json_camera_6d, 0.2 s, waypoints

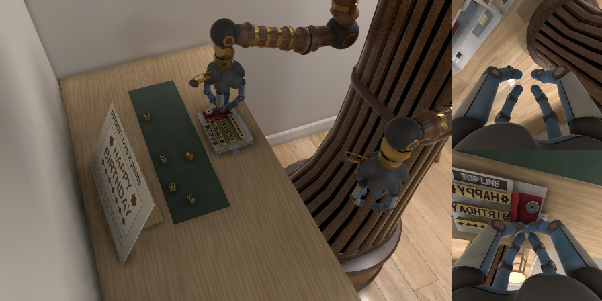R -5 -159 1386, 0 62 78, 22 -76 61, 18, tips 0 -19 179, 19 0 179, 0 18 178, -18 0 179. L 416 137 1186, -1 63 78, -42 -71 57, 34, tips 0 27 179, 27 0 179, 0 -27 178, -27 0 179. Base. Camera 1844, 0 -63 -78
{"right": {"position": [-0.005, -0.159, 1.386], "rotation": [-0.975, -0.177, 0.136, 0.224, -0.763, 0.607], "gripper": 0.018, "thumb": [0.000, -0.019, 0.179], "index": [0.019, 0.000, 0.179], "middle": [0.000, 0.018, 0.178], "ring": [-0.018, 0.000, 0.179]}, "left": {"position": [0.416, 0.137, 1.186], "rotation": [-0.910, 0.320, -0.265, -0.415, -0.712, 0.566], "gripper": 0.034, "thumb": [0.000, 0.027, 0.179], "index": [0.027, 0.000, 0.179], "middle": [0.000, -0.027, 0.178], "ring": [-0.027, 0.000, 0.179]}, "base": [0.000, 0.000, 0.000]}

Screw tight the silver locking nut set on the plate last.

{"right": {"position": [-0.005, -0.159, 1.386], "rotation": [-0.828, 0.437, -0.351, -0.561, -0.648, 0.515], "gripper": 0.019, "thumb": [0.000, -0.020, 0.179], "index": [0.020, 0.000, 0.179], "middle": [0.000, 0.018, 0.178], "ring": [-0.020, 0.000, 0.179]}, "left": {"position": [0.416, 0.137, 1.187], "rotation": [-0.906, 0.328, -0.267, -0.423, -0.708, 0.566], "gripper": 0.034, "thumb": [0.000, 0.027, 0.179], "index": [0.028, 0.000, 0.179], "middle": [0.000, -0.027, 0.179], "ring": [-0.027, 0.000, 0.179]}, "base": [0.000, -0.001, 0.000]}
